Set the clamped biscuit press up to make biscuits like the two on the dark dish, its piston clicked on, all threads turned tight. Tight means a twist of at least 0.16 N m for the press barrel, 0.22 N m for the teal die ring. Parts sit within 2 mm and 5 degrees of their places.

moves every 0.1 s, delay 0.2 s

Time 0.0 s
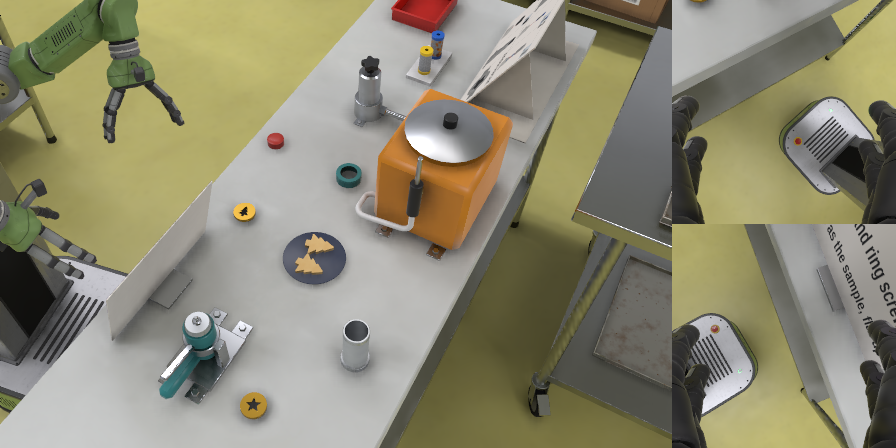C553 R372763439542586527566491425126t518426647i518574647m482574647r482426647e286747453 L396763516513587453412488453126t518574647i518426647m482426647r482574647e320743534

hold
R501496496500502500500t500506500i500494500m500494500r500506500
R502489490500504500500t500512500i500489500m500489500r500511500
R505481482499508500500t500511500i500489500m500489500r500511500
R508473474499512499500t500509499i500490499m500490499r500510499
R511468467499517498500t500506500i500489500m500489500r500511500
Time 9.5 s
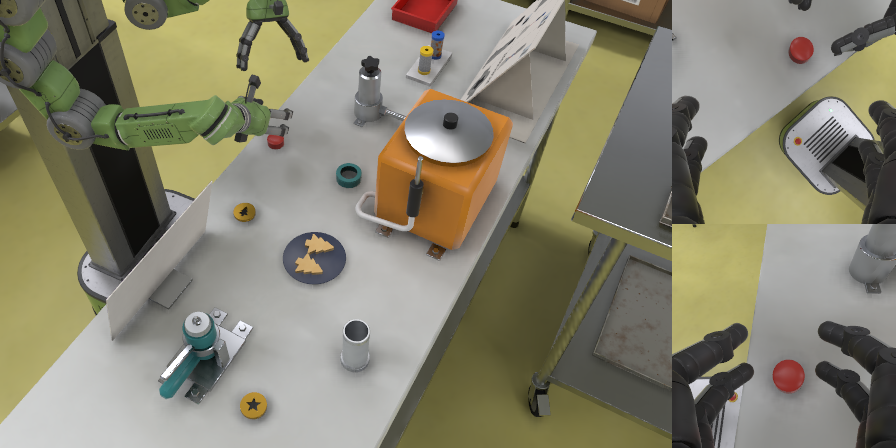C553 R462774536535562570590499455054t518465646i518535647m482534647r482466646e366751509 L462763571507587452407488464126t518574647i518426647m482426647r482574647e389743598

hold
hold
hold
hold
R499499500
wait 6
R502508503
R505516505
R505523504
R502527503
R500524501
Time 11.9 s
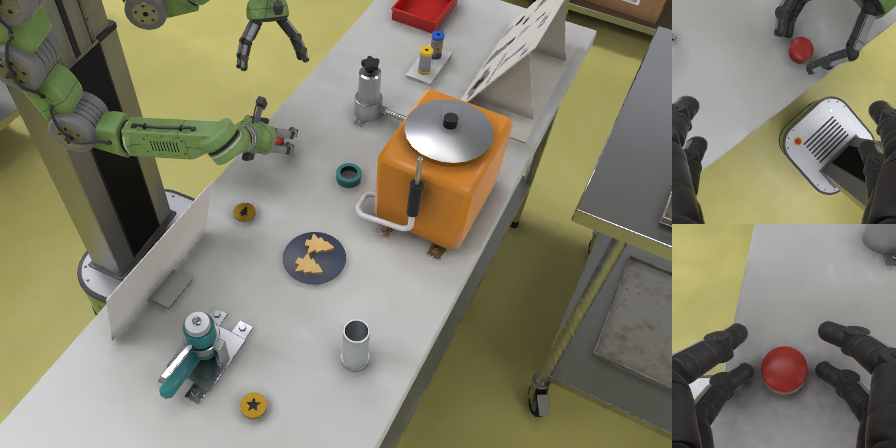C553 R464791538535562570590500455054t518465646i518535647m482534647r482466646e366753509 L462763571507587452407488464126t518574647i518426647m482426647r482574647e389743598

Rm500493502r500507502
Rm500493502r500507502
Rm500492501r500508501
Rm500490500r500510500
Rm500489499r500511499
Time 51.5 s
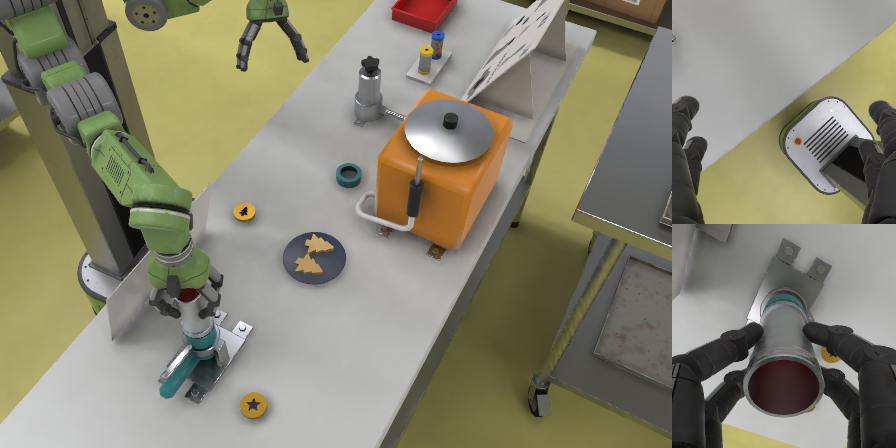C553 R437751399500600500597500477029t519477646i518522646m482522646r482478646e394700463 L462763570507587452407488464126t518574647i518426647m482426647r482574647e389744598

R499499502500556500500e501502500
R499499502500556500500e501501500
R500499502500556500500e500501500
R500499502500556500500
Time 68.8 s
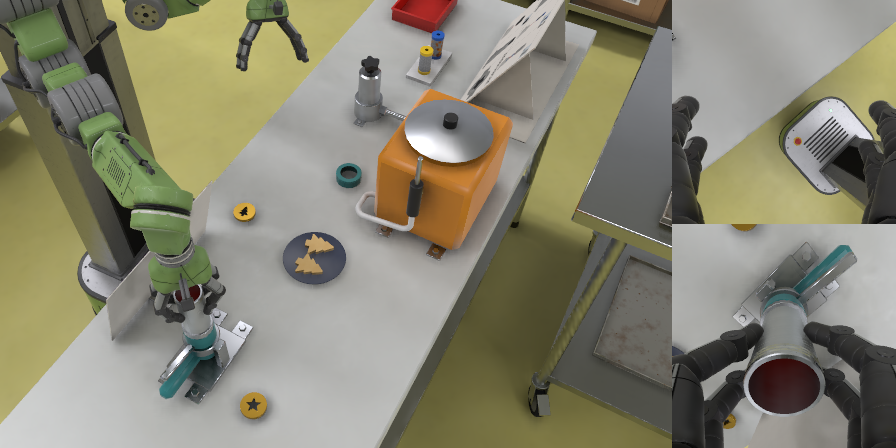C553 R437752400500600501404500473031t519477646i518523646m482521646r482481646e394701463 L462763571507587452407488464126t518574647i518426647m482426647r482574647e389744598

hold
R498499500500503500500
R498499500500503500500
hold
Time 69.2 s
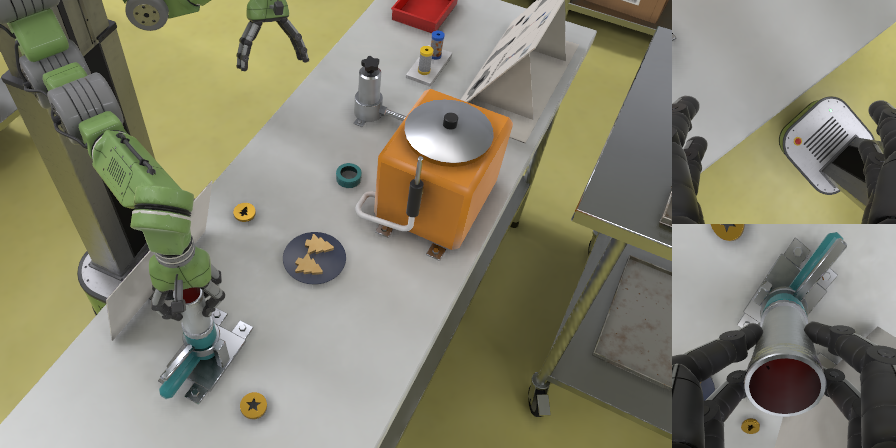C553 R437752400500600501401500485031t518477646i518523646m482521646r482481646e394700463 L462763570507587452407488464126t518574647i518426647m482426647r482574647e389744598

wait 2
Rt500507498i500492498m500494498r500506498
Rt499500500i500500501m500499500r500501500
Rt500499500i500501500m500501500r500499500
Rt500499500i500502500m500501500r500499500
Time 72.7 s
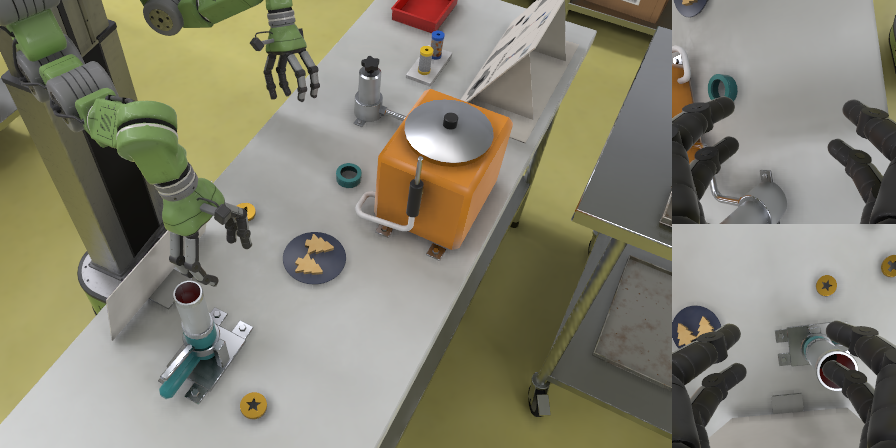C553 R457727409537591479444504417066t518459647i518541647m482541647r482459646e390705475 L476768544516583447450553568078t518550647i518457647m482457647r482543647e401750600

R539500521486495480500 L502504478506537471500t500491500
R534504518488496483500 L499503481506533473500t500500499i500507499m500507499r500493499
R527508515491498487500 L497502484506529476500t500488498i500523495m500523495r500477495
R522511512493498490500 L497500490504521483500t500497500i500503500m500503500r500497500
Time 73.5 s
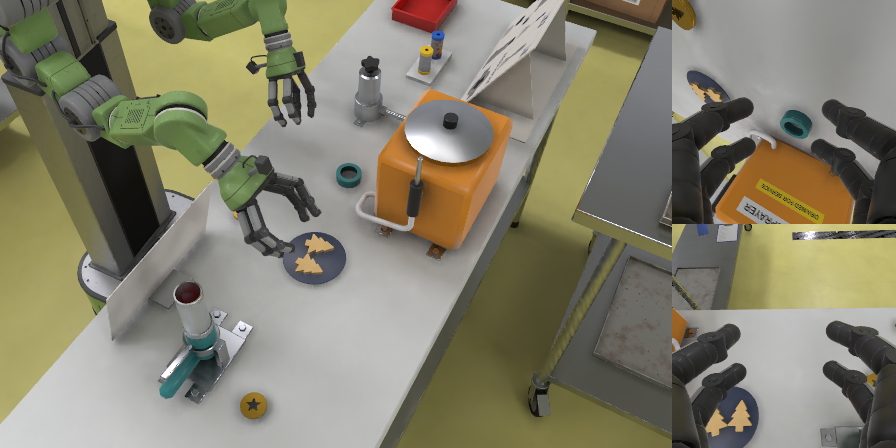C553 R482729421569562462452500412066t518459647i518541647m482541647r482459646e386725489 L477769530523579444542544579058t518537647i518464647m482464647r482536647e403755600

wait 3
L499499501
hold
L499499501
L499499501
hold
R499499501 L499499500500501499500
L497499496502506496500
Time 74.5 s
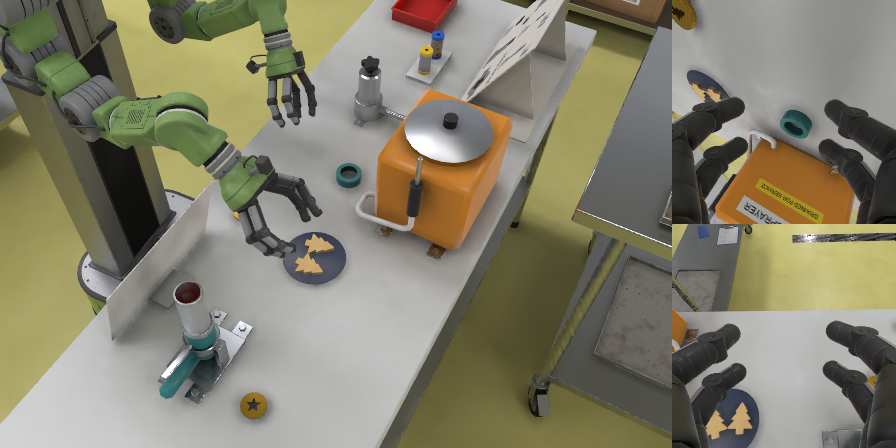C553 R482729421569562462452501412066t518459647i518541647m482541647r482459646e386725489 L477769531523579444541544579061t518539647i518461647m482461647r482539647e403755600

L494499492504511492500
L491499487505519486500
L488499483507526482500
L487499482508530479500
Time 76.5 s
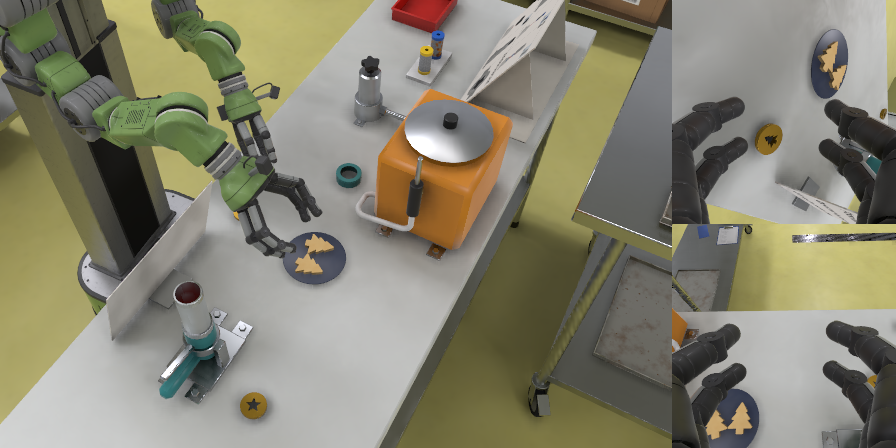C553 R482729421569562462452501412066t518459647i518541647m482541647r482459646e386725489 L458773500535571439511432427061t518539647i518461647m482461647r482539647e403755603

L489506485511526471500
L488507484512525471500
L488507484513524471500
L488508484513522472500
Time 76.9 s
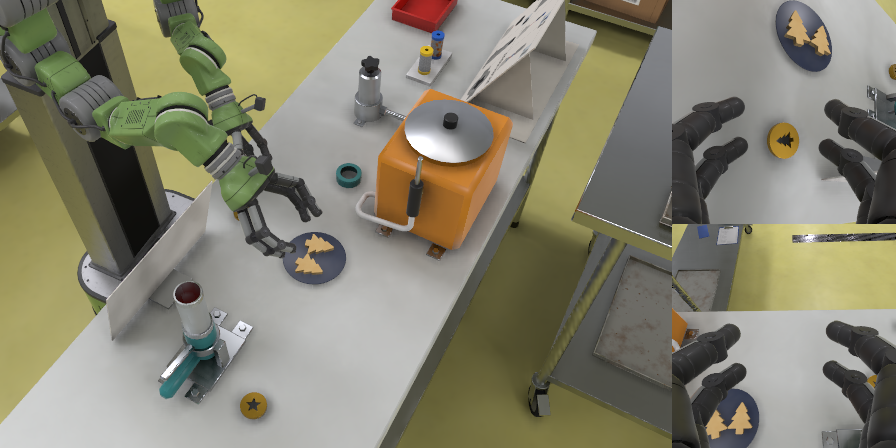C553 R482729421569562462452501412066t518459647i518541647m482541647r482459646e386725489 L454776493540566436455453424061t518539647i518461647m482461647r482539647e404755603

L489508485512520475500
L491507488509515481500
L493505492506510488500
L496502496502505494500
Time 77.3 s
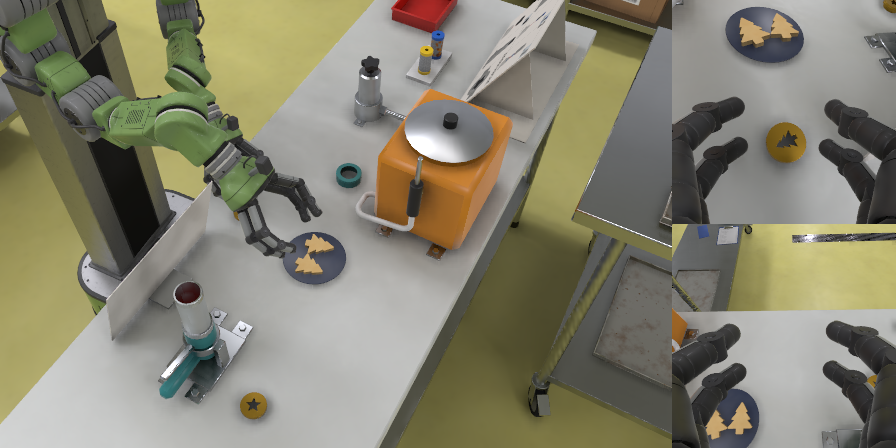C553 R482729421569562462452501412066t518459647i518541647m482541647r482459646e386725489 L449779486545561435422492438061t518539647i518461647m482461647r482539647e405755600

L498500500500502498500
hold
hold
L503507497
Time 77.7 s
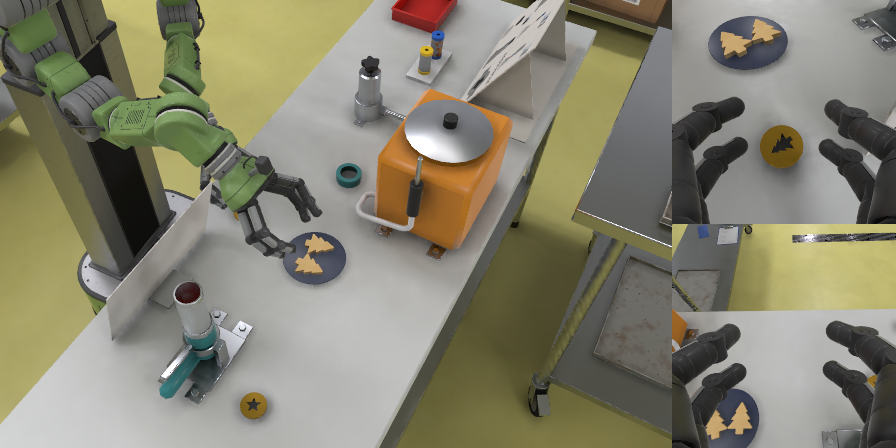C553 R482729421569562462452501412066t518459647i518541647m482541647r482459646e386725489 L448781484546560434418501443061t518539647i518461647m482461647r482539647e405755600

L506515494
L506518495
L503517498
L500514500
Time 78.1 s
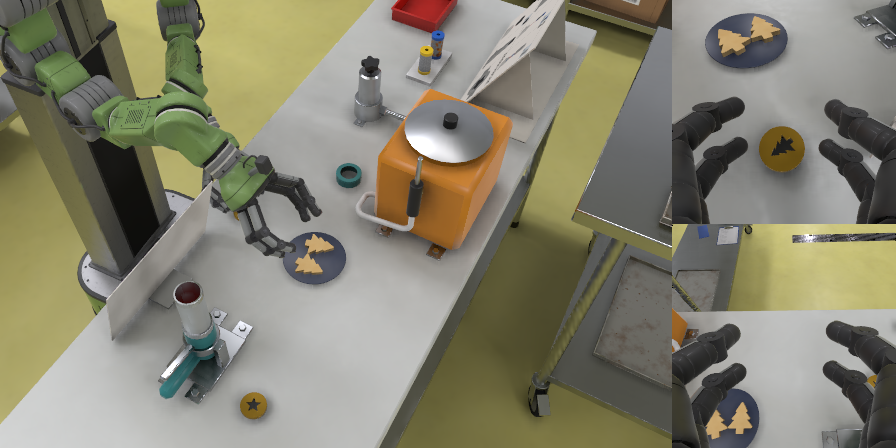C553 R482729421569562462452501412066t518459647i518541647m482541647r482459646e386725489 L450785482546560434418500443061t518539647i518461647m482461647r482539647e405756598

L499511502
L499505502
hold
hold
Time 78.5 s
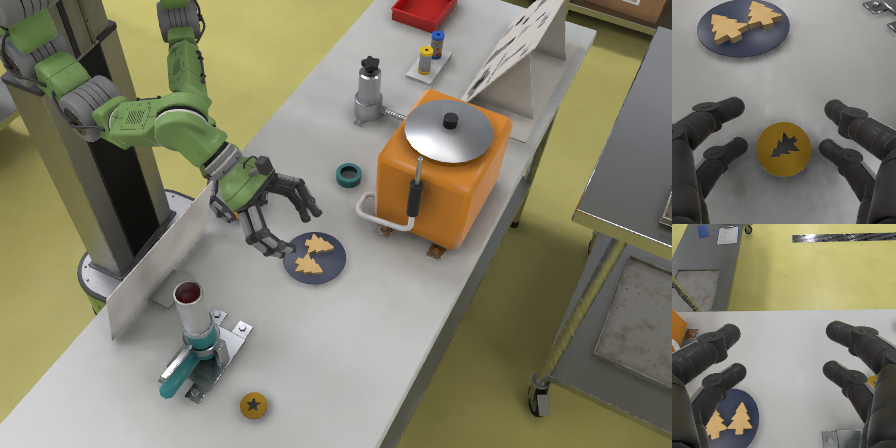C553 R482729421569562462452501412066t518459647i518541647m482541647r482459646e386725489 L450790482546560434418500443061t518539647i518461647m482461647r482539647e405756598

Lm500511501r500489501
Lm500507502r500493502
Lm500507502r500493502
Lm500509501r500491501
Lm500510500r500492501
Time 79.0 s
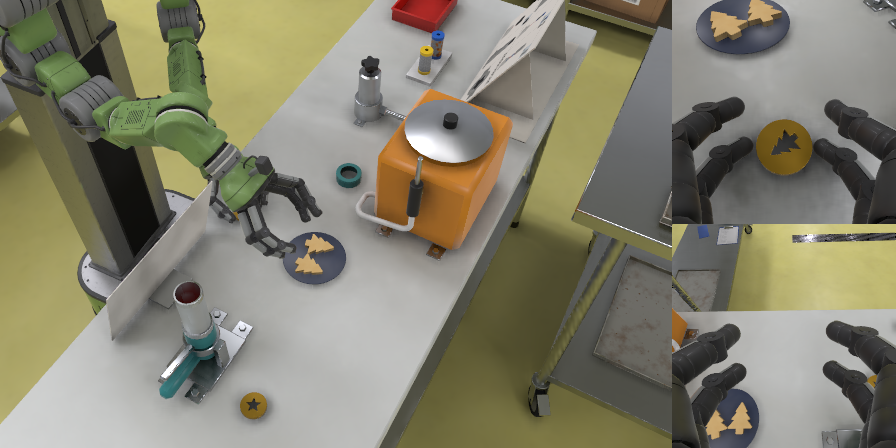C553 R482729421569562462452501412066t518459647i518541647m482541647r482459646e386725489 L450791482546560434418500443061t518539647i518461647m482468648r482532648e405756598

Lm500511500r500492501
Lm500512499r500491501
Lr500490500
hold
hold
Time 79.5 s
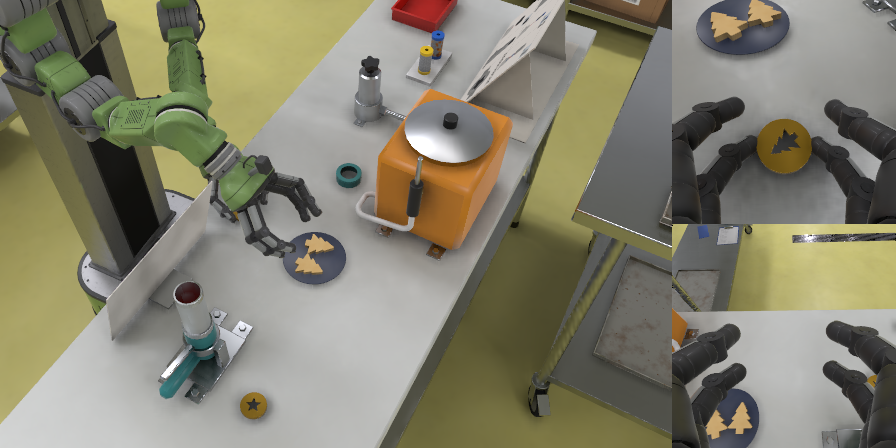C553 R482729421569562462452501412066t518459647i518541647m482541647r482459646e386725489 L450790482545560434418500443061t518539647i518461647m482472650r482530651e405756599

L500493500
L501484501501498500500
L506471502500496500500r500489498
L511463505500495499500m500510498
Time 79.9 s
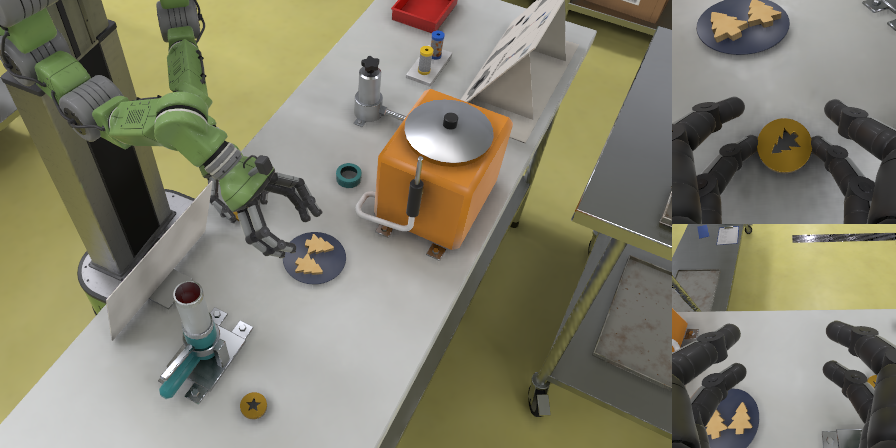C553 R482729421569562462452501412066t518459647i518541647m482541647r482459646e386725489 L450789482546560434418500443061t518539647i518461647m482472650r482531651e405756598

L516457507500493499500
L520455508500491500500
L523455509500490500500e505498482
L524455510500489500500e507498479
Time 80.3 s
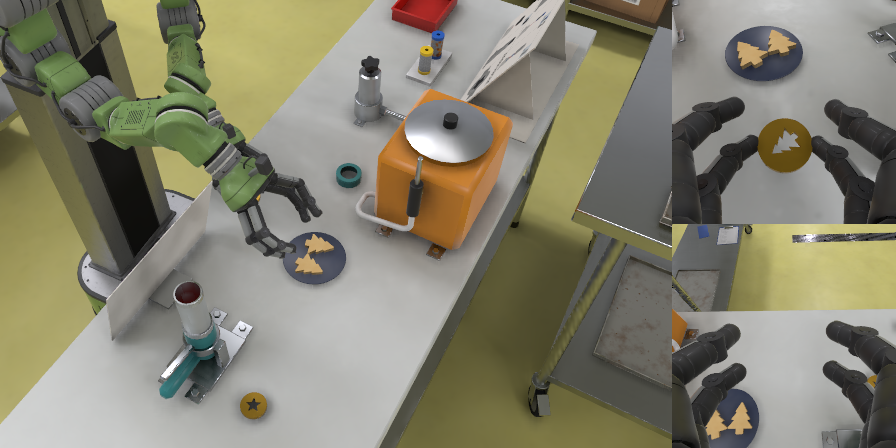C553 R482729421569562462452501412066t518459647i518541647m482541647r482459646e386725489 L456773484551560438423500436061t518539647i518461647m482472650r482530651e406755594

L525455510500489500500e508496477
L526455510500489500500e510492475
L526456510500489499500e511491473
L525456510500490499500e513490471
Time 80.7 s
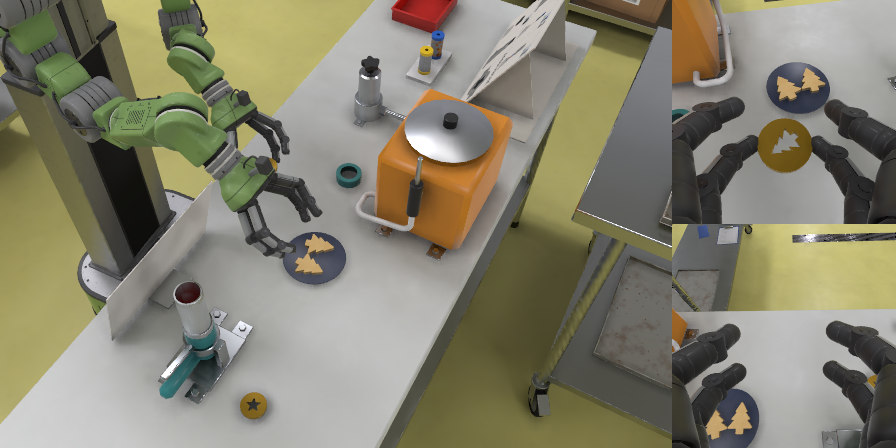C553 R482729421569562462452501412066t518459647i518541647m482541647r482459646e386725489 L466755488559560447433500426061t518539647i518461647m482472650r482530651e409753585

L523460510500492500500
L521465509500493500500
L516473507501495500500
L510482505500497500500
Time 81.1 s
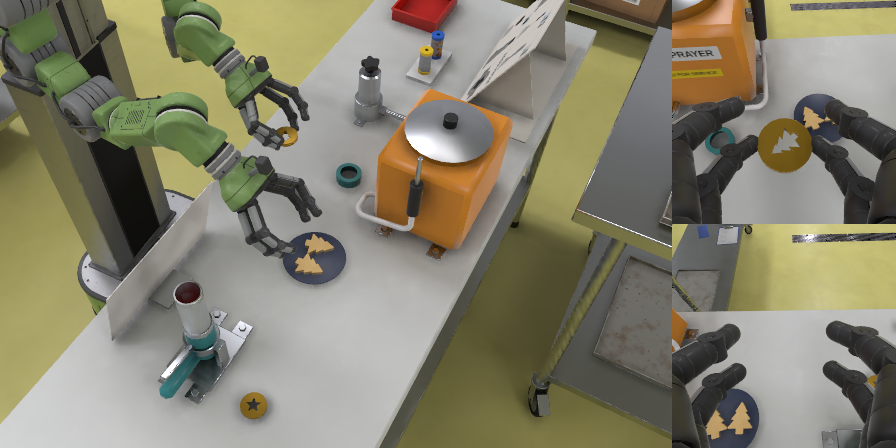C553 R482729421569562462452501412066t518459647i518541647m482541647r482459646e386725489 L477737492566560454443500418061t518539647i518461647m482472650r482530651e415748575

L505490504500498499500
hold
hold
hold
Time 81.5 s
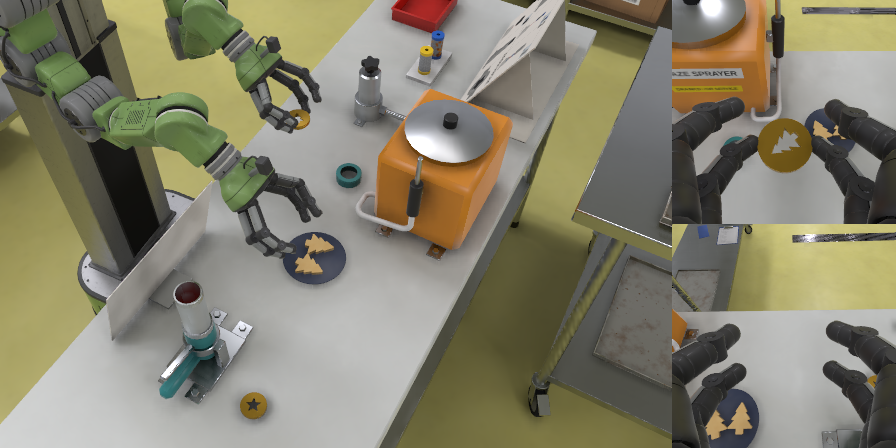C553 R482729421569562462452501412066t518459647i518541647m482541647r482459646e386725489 L481731494568560458447500415061t518539647i518461647m482472650r482530651e416747572

hold
B500495498
B501486494
B501476489
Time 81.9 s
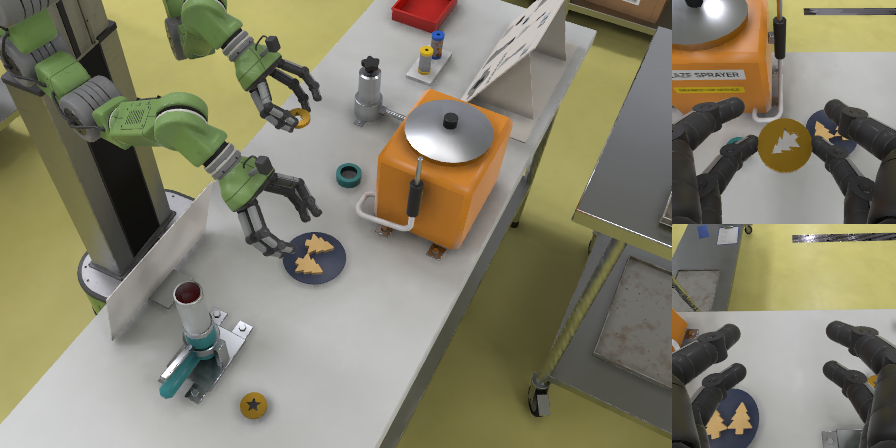C553 R481729420569562462452500412066t518459647i518541647m482541647r482459646e385725489 L481731493568560457447500415061t518539647i518461647m482472650r482530651e416747571

B502466484
B502458481
B502451478
B502446475
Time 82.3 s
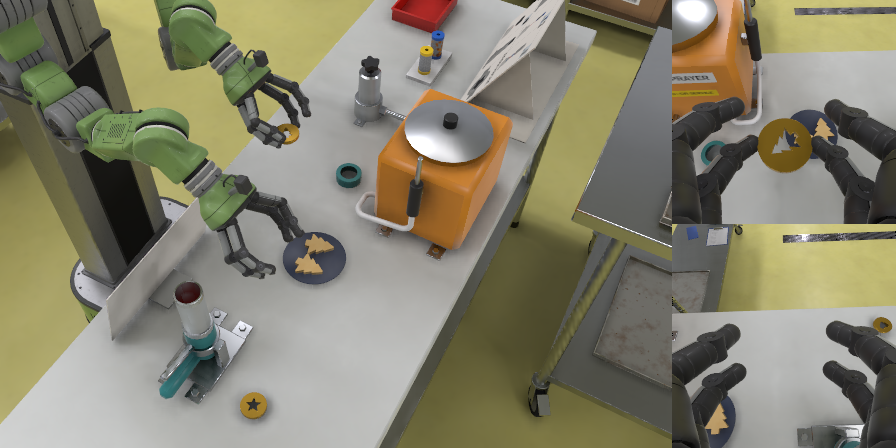C553 R470729404567562459448500415066t518459647i518541647m482541647r482459646e377725476 L473731476566560454443500418061t518539647i518461647m482472650r482530651e411747557

B502443474
B502442473
B502442473
B502444474
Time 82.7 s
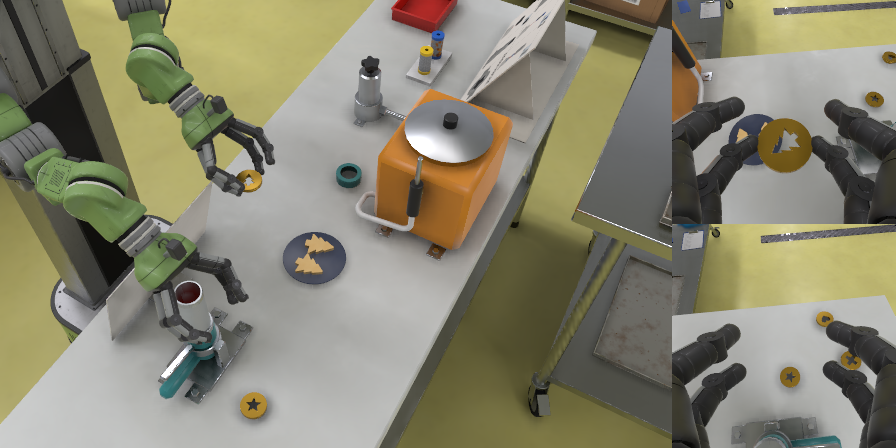C553 R447730374564562454442501419066t518459647i518541647m482541647r482459646e360725453 L455731446563560450437501422061t518539647i518461647m482472650r482530651e400747532

B502448476
L500499502 B502453479
B502460482
B501469486
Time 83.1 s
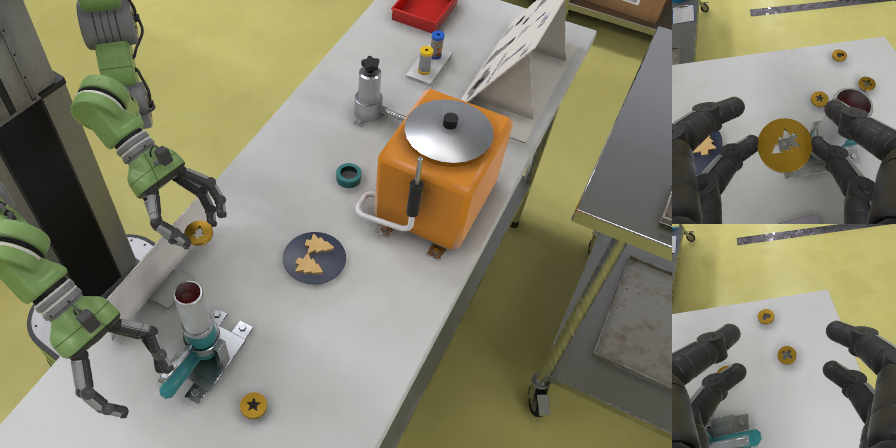C553 R423730347561562450436501423066t518459647i518541647m482541647r482459646e343725434 L437731419559560446432501427061t518539647i518461647m482472650r482530651e389747509

B501478490
B501488494
hold
hold
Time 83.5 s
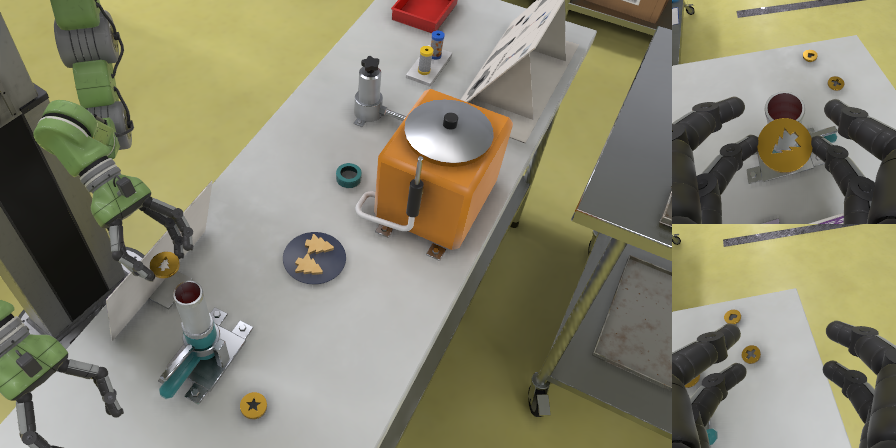C553 R412729336559562448434501425066t518459647i518541647m482541647r482459646e335725425 L428731407557560444429501429061t518539647i518461647m482472650r482530651e383747499

hold
hold
hold
hold
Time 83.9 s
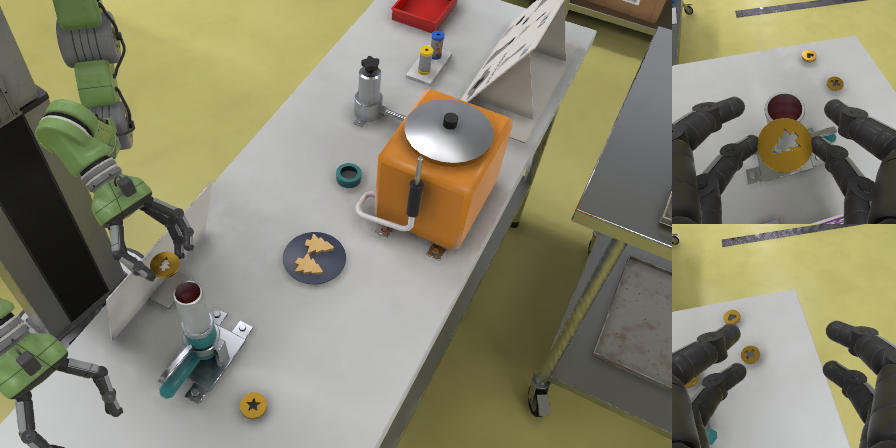C553 R413729337559562448434500425066t518459647i518541647m482541647r482459646e335725425 L429731408557560443429500429061t518539647i518461647m482472650r482530651e383747499

hold
hold
hold
L509499495
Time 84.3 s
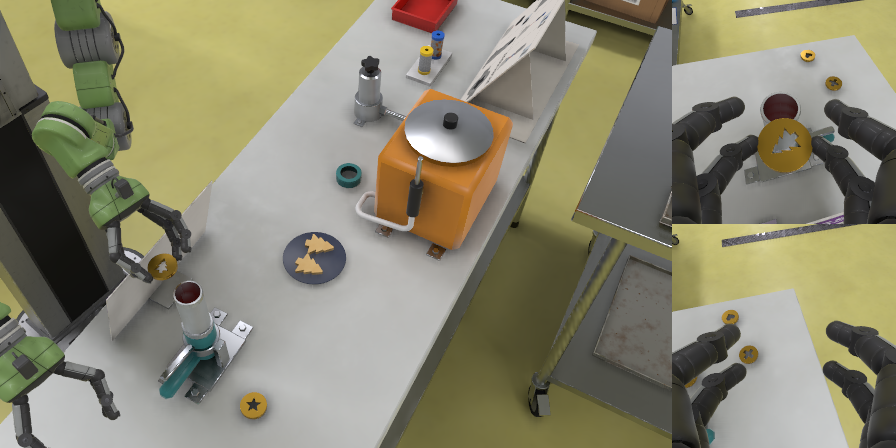C553 R412730336559562448433501425066t518459647i518541647m482541647r482459646e334725425 L428731407557560444429501429061t518539647i518461647m482472650r482530651e383747498

L517500487
L520501484
L519502485
L514503489
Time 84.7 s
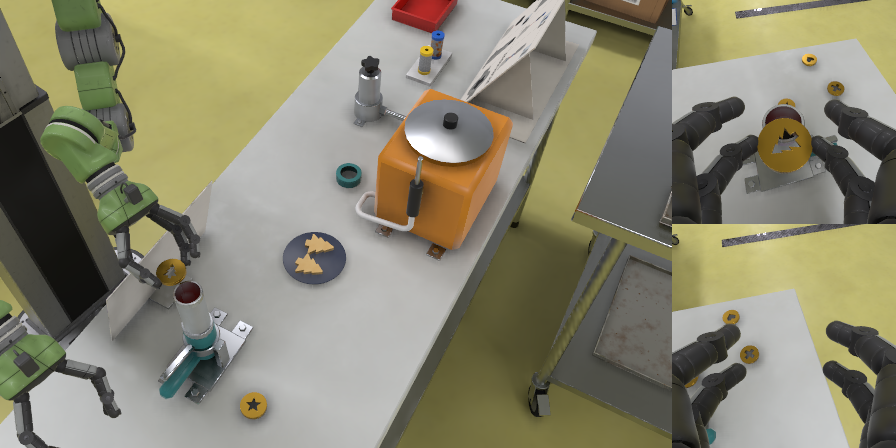C553 R413729337559562448433501425066t518459647i518541647m482541647r482459646e335725425 L434732403557560444429501429061t518539647i518461647m482472650r482530651e385745494

L508504495
L503504500
L500503502
L499502502
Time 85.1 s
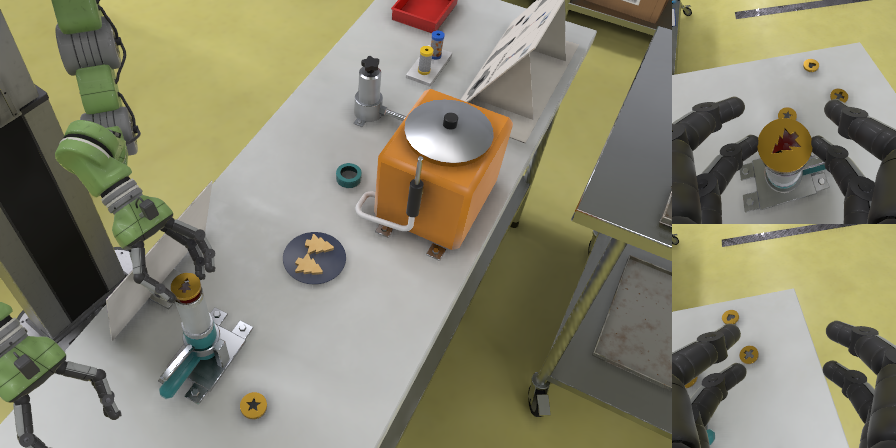C553 R413729336559562448433501425066t518459647i518541647m482541647r482459646e334725425 L439733399557560444429501429061t518539647i518461647m482472650r482530651e387745493

hold
hold
hold
L500499501
L500500500
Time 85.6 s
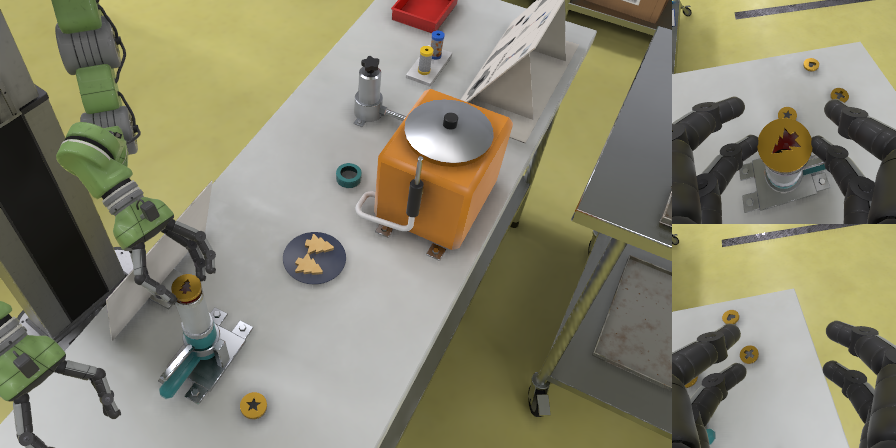C553 R413730336559562448433501425066t518459647i518541647m482541647r482459646e334725425 L438734399557560444429501429061t518539647i518461647m482472650r482530651e387745493

L499501500
L499502501
L500503502
L500503502
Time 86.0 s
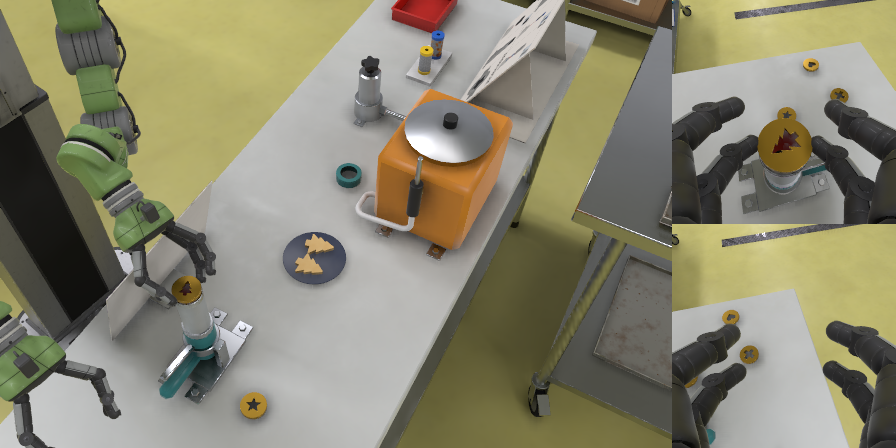C553 R413729337559562448433501425066t518459647i518541647m482541647r482459646e334725425 L438735399557560443429501429061t518539647i518461647m482472650r482530651e387745493

L500502501
L500502501
L500502501
hold
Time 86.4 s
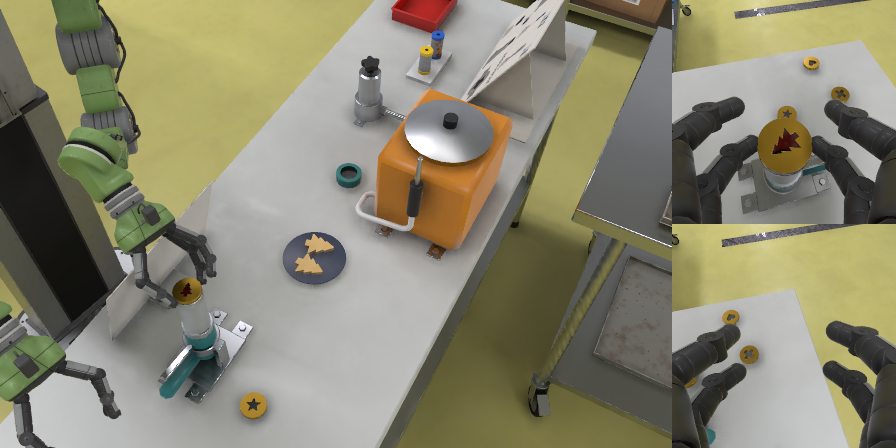C553 R413729337559562448434501425066t518459647i518541647m482541647r482459646e334725425 L438736399557560443429501429061t518539647i518461647m482472650r482530651e387745494

hold
L499501502
L498501502
L498501502
L497501502
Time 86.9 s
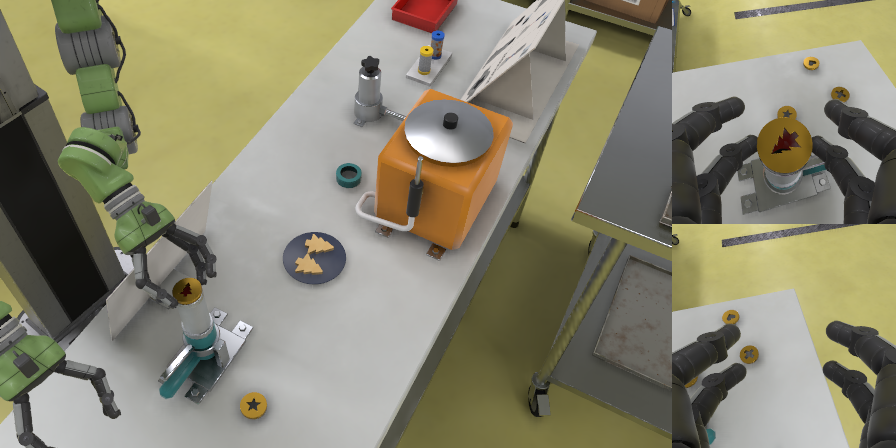C553 R413729337559562448433501425066t518459647i518541647m482541647r482459646e335725425 L438736399557559443429501429061t518539647i518461647m482472650r482530651e387746494

hold
hold
L500499501
L501499501
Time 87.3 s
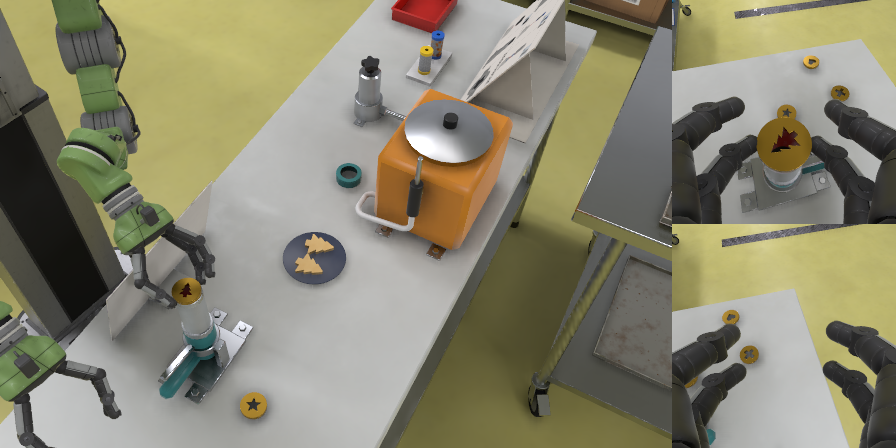C553 R413729337559562448434501425066t518459647i518541647m482541647r482459646e334725425 L438737399557560443429501429061t518539647i518461647m482471650r482530651e386746494

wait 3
Lm500505499r500495499
Lm500500501r500499500
Lt500501500i500499500m500499500r500501500
Lt500502500i500498500m500498500r500502500
Lt500503500i500497500m500498499r500502499
Lt500504500i500496500m500497499r500503499
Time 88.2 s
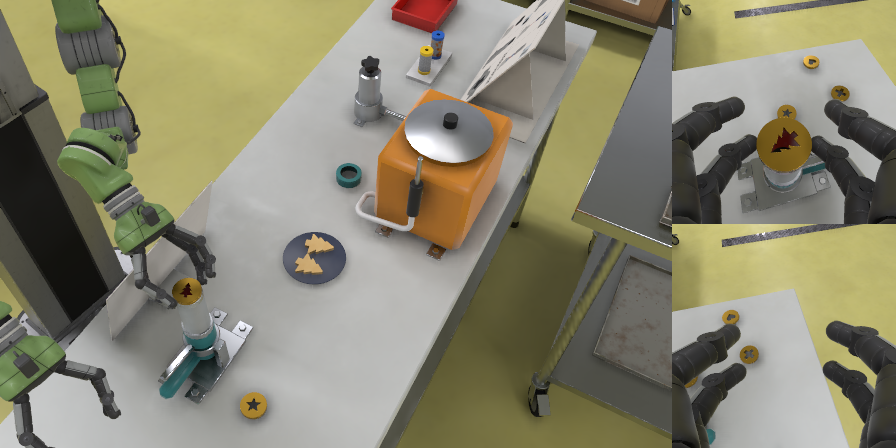C553 R413729336559562448433501425066t518459647i518541647m482541647r482459646e334725425 L438737399557560444429501429063t518540647i518460647m482469651r482532651e387746494

Lt500505500i500495500m500495498r500504498
Lt500502500i500497500m500493497r500505497
Lt500499500i500501500m500492497r500507497
Lt500497500m500495498r500505498
L500498501t500499500i500501500m500496499r500505499
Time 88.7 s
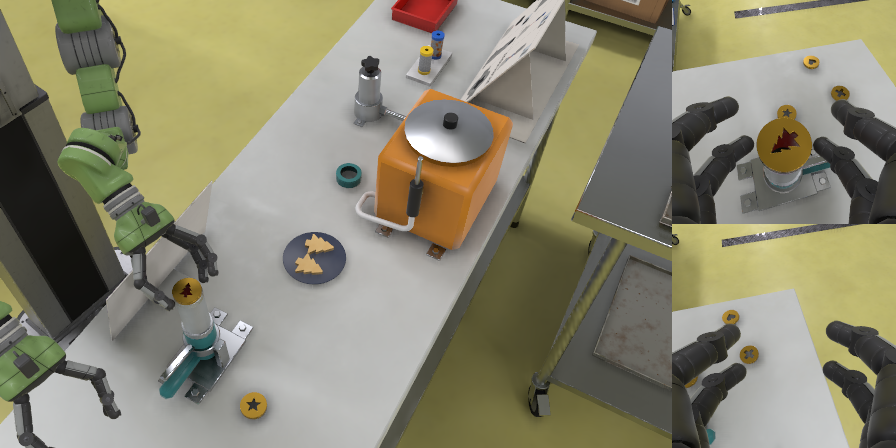C553 R413729337559562448433501425066t518459647i518541647m482541647r482459646e334725425 L438737399557560443429501429072t518544647i518456647m482464648r482536649e387746494

L500490501t500498500i500502500
L501482504499498502500t500499500r500501499
L509479516496493508500
L518481530493488515500
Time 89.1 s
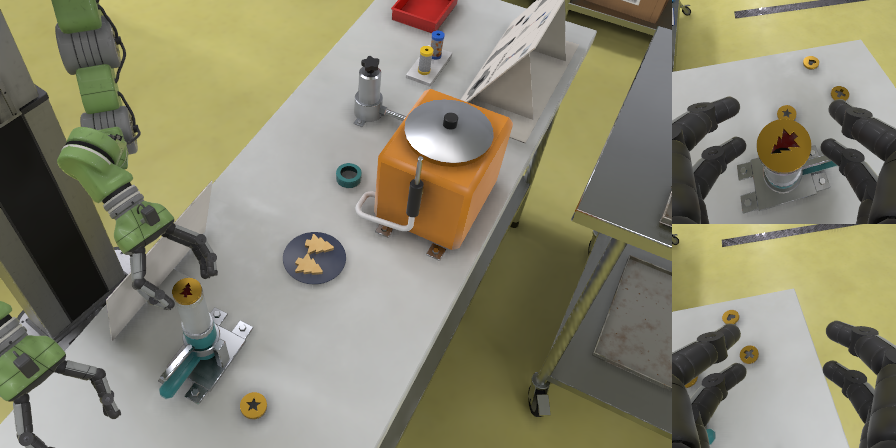C553 R413729337559562448433501425066t518459647i518541647m482541647r482459646e334725425 L438734399557560443429500429067t518542647i518458647m482459647r482541647e387744492

L525489541491483520500
L529497546489479523500
L530504548489476525500
L530507548489474525500
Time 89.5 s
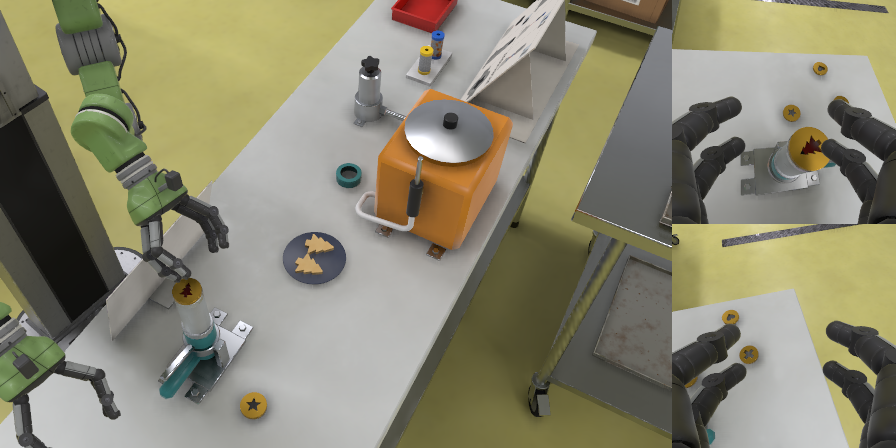C553 R413729336559562448434501425066t518459647i518541647m482541647r482459646e334725425 L446728412553566447447477418066t518541647i518459647m482459647r482541646e393743495

L529510547490471526500
L529513546490469526500
L529515546491467526500
L529517546492465526500
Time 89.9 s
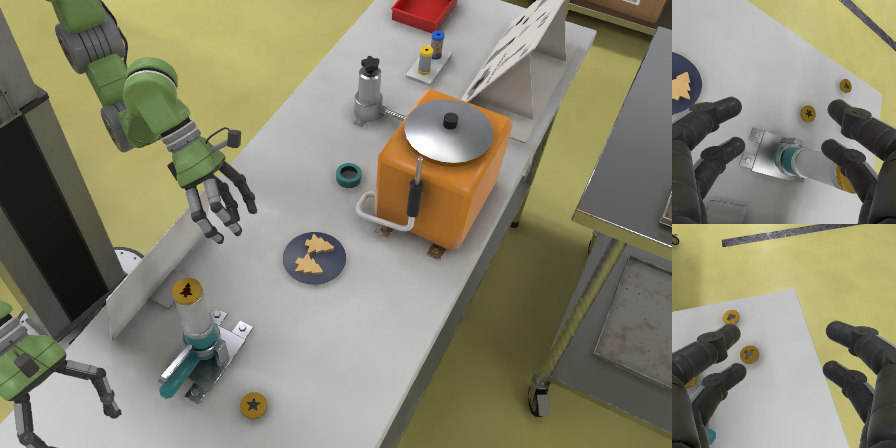C553 R413729337559562448434501425066t518459647i518541647m482541647r482459646e334725425 L459732432546576454495451413066t518541647i518459647m482459647r482541646e400743501

L528518545492463525500
L528519545493462524500
L528520544495461523500
L527522543496461521500
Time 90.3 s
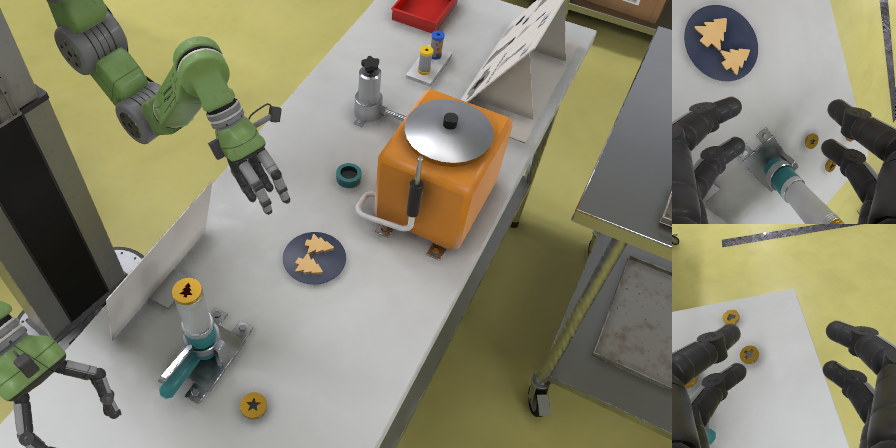C553 R413729337559562448434501425066t518459647i518541647m482541647r482459646e334725425 L471740451536587465556450434066t518541647i518459647m482459647r482541646e407741506

L527524542497460520500
L527524542498460518500
L526525541500460517500
L525526541501460515500
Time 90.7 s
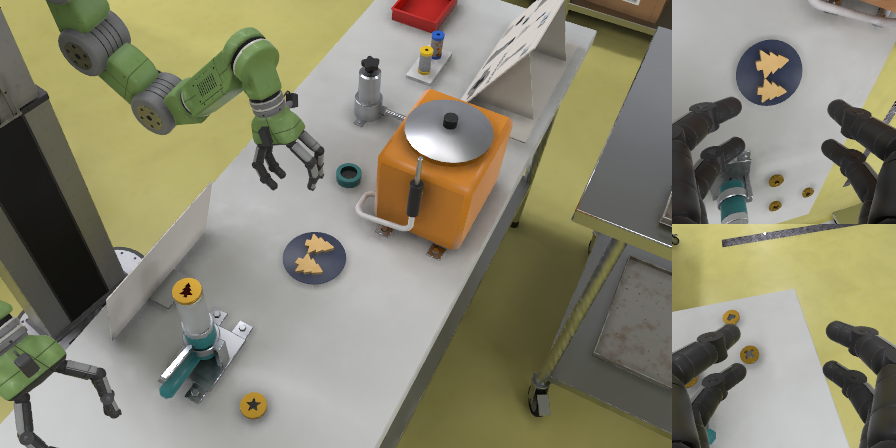C553 R413729337559562448434501425066t518459647i518541647m482541647r482459646e334725425 L482750470524594476595472483066t518541647i518459647m482459647r482541646e414740511

L525527541502461513500
L525528540502463511500
L524529539503465510500
L523529538504467508500
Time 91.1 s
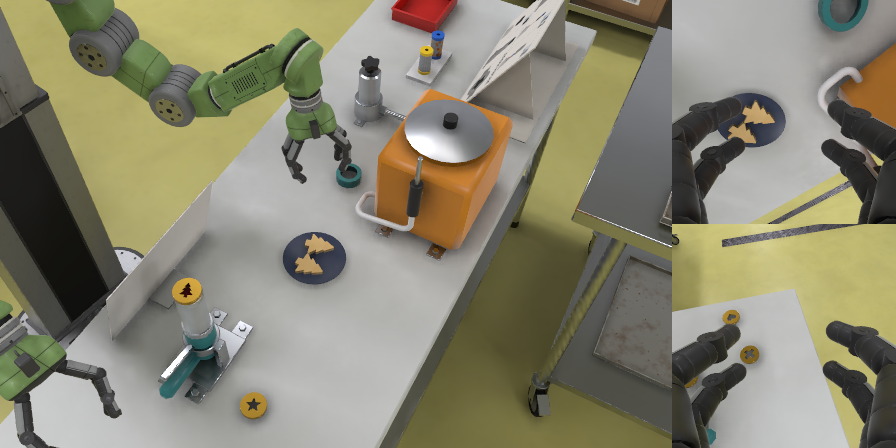C553 R413729337559562448434501425066t518459647i518541647m482541647r482459646e334725425 L493762488512599488591494540066t518541647i518459647m482459647r482541646e423739515

L521528535505471506500
L519526531505475505500
L514520523503482503500
L509513515502489501500
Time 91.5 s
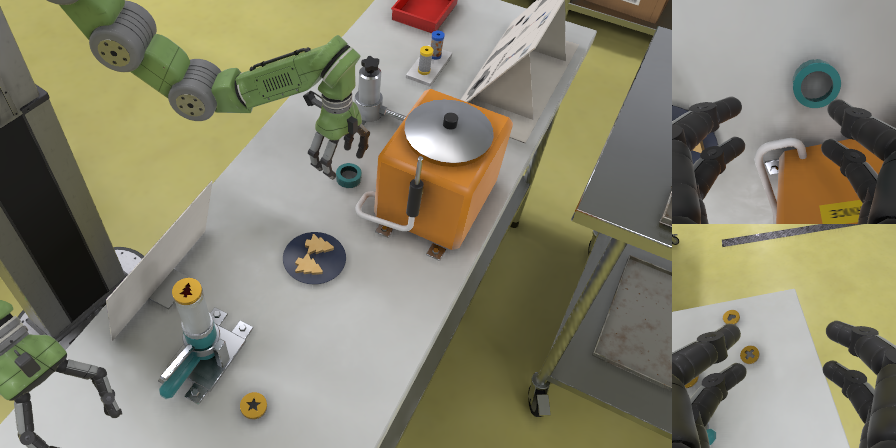C553 R413729337559562448434500425066t518459647i518541647m482541647r482459646e334725425 L503775504502600497564501577066t518541647i518459647m482459647r482541646e431737519

L503506507
L500501502501499499500
hold
hold
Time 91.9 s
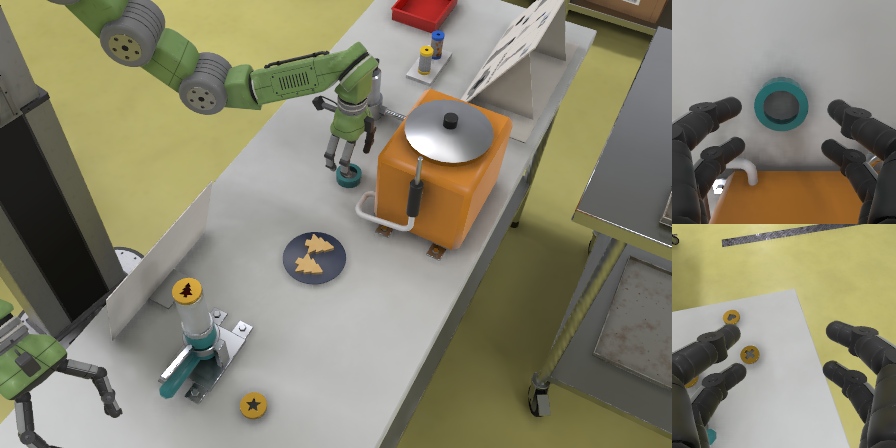C553 R413729337559562448434500425066t518459647i518541647m482541647r482459646e334725425 L507780510500600500552500586066t518541647i518459647m482459647r482541646e432737520

hold
hold
L499498499
L498498499
hold
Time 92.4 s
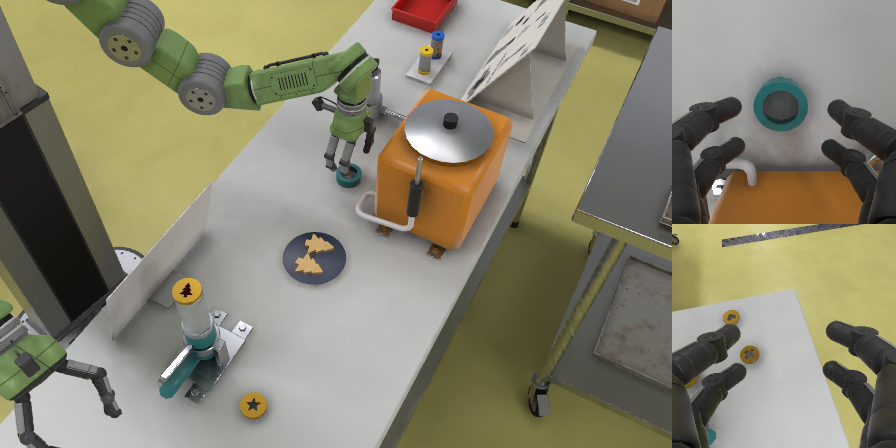C553 R413729337559562448433500425066t518459647i518541647m482541647r482459646e334725425 L507780510500600500552500586066t518541647i518459647m482459647r482541646e432737520

hold
L499499500
hold
L499505500
L499515499
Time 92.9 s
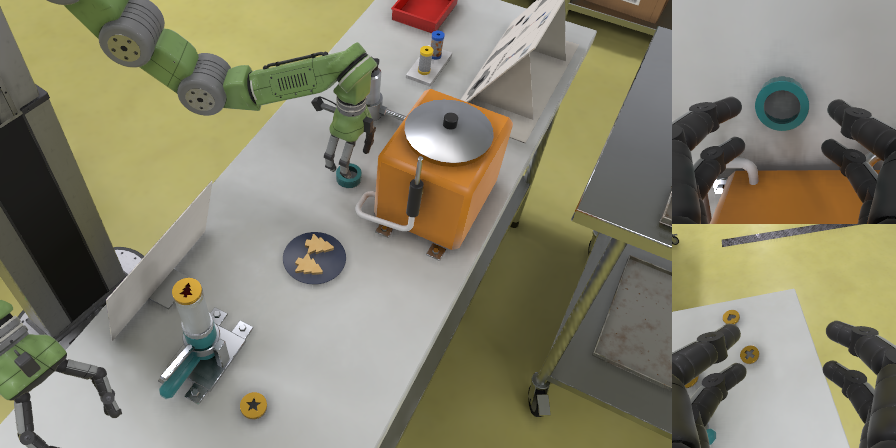C553 R413729337559562448433500425066t518459647i518541647m482541647r482459646e334725425 L507780509500600500552500585066t518541647i518459647m482459647r482541646e432737520

L498521499
L498522500
L499519500
L499514501
